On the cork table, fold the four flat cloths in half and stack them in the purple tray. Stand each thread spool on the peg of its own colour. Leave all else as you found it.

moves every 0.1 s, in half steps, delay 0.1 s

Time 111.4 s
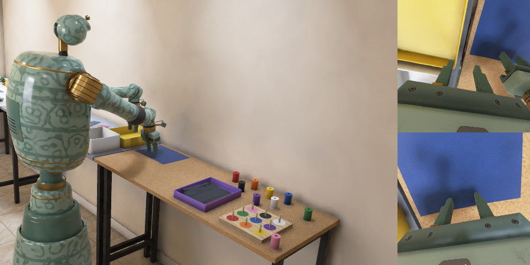C517 R452690779514598514570500428047e437619702 L420668803500600500570500428045e348619804

R500508500
R499506499
hold
hold
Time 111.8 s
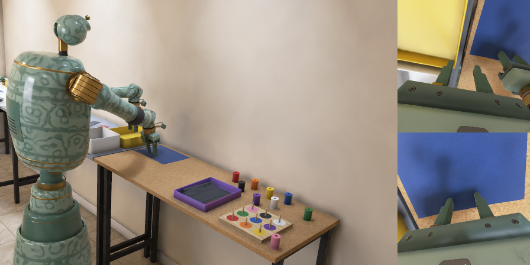C517 R452692779514598514570500428047e436619703 L420668803500600500570500428045e348619804

hold
R500502500
R500504500
R500506500
R501506499
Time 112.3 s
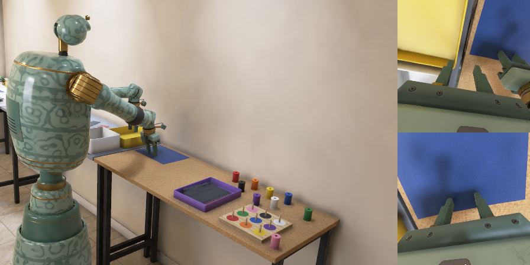C517 R452693779514598514570500428047e435619703 L420668803500600500570500428045e348619804

R500506497500502497500
R499504499
R499506499500500500497
hold
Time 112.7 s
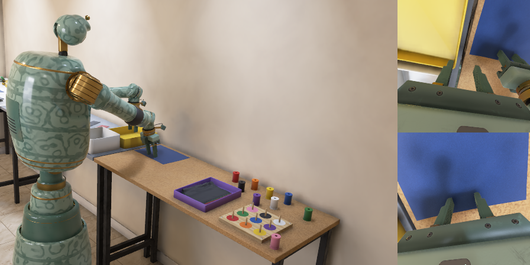C517 R452694779515598514569500428046e435620703 L420667803500600500570500428045e348619804

hold
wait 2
R499506496
R496506493500500500503
R492506488
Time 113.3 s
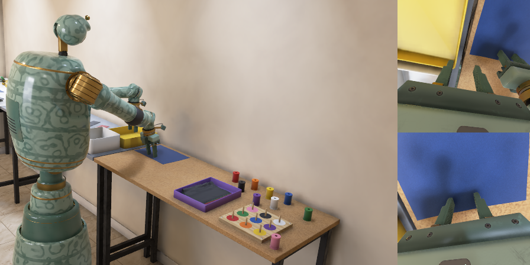C517 R452694779515598514569500428044e435620703 L420668803500600500570500428045e348619804

R488506481
R483506475497500500497
R479506471
R475506466
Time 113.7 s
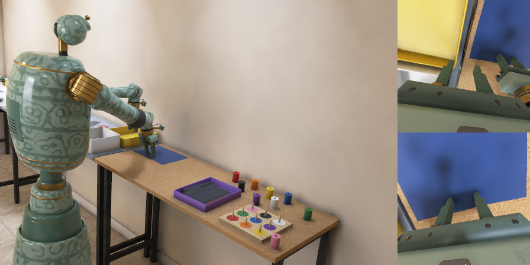C517 R450694776515598514569500428044e438622699 L420668803500600500570500428045e348619804

R471506462499500501500
R467506457
R465506456e522514464
R465506456499500501503 L503500497
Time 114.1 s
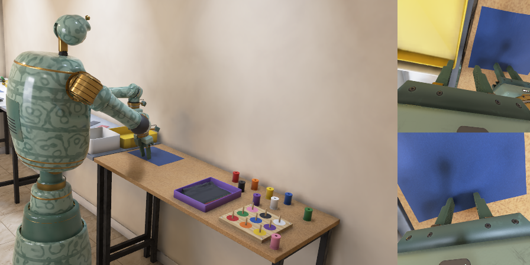C517 R444694769515598514569500428044e442626692 L420668803500600500570500428045e348619804

R465506456 L507500493
R465506456 L516502482
R465506456499500501497 L527504470
R467506457 L542510454
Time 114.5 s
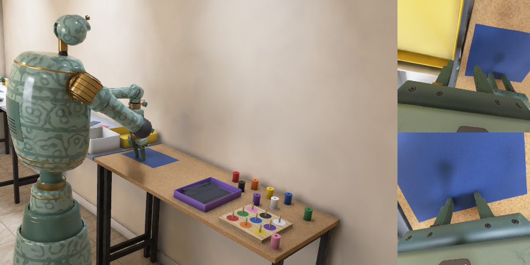C517 R438694761515598515569500428047e446628685 L422668801500600500570500428045e350619803

R468506459 L557516441
R472506463 L564522431
R475506469 L567526428
R479506473 L564532431
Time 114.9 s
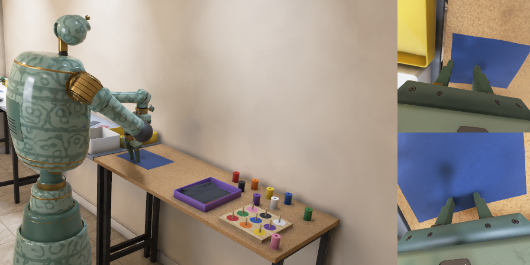C517 R432694753516598515569500428044e448631679 L435672788499600500570500428045e361621796

R483506478499500501503 L560536435
R488506484 L551540446
R489506488 L540542458
R493506493499500501497 L527544470
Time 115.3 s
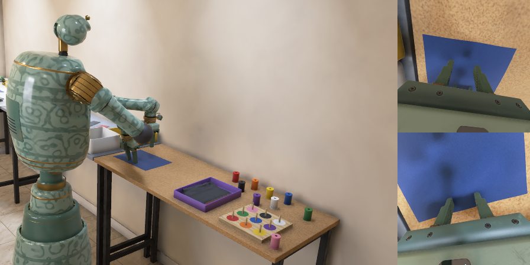C517 R430694750516598515569500428047e448632677 L446680776499600500569500428045e374622783

R495506494 L516546482
L507540493
L501532499
L500522500
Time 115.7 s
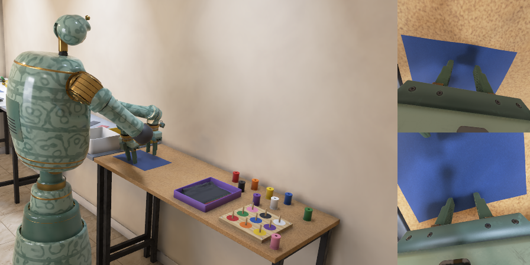C517 R429694750516598514569500428044e448632677 L450689773499600500569500428045e379623775

L499514499
R496506496499500501503
hold
hold
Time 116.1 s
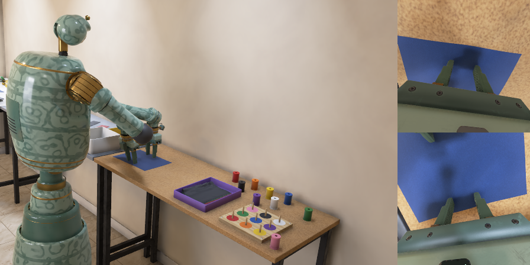C517 R429694750515598514569500428046e448632677 L450692773500600500569500428045e379624774

L500500500
hold
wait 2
R497500497 L499498501
R497494497 L498500504500498500500
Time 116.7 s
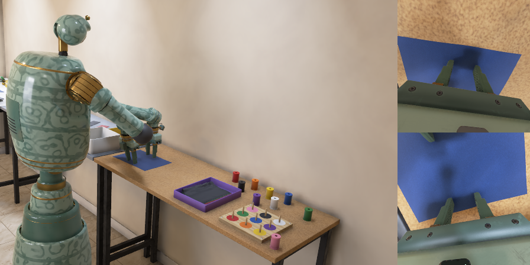C517 R429694750515598514569500428046e448632677 L450692773500600500569500428045e379624774

R499492499499498501497 L498500507500494500500
R501496501500496500500 L500502508500492500500
R506498503500494500500 L500502508501494499500
R507500505500492500500 L500502508501494499500
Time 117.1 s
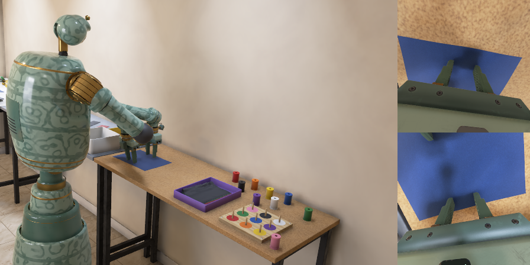C517 R429693750515598514570500429044e449632677 L449692774500600500572500431045e379623774

R505498506500492500500 L497502508500494500500
R503500506500492500500 L498500507
R501500501500496500503 L500500503500498500500
hold
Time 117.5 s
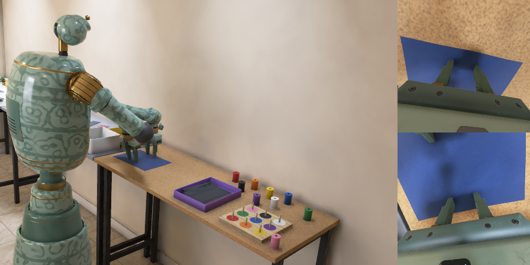C517 R430693751514598515574500433044e449631677 L449693776500600500574500433045e378623775

hold
hold
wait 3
R500502500 L499504501
R499504501 L499506501
